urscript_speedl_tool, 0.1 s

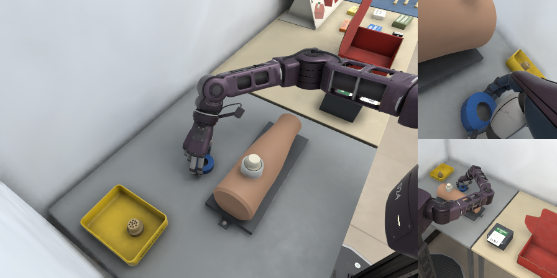R -16 573 406, 0 100 0, -37 0 -93, 55, tips 13 4 105, 20 72 106, 6 71 105, -8 33 56, -18 33 50. Camera 1368, 0 76 65, 100 0 0

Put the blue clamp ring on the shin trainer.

speedl(in_tool([0.000, 0.000, 0.000, 0.00, 0.00, 0.00]), a=5)
rq_move(81)
set_thumb([0.000, 0.000, 0.000])
set_index([0.000, -0.010, 0.000])
set_middle([0.000, 0.000, 0.000])
set_ring([0.000, 0.000, 0.000])
set_little([0.000, 0.000, 0.000])
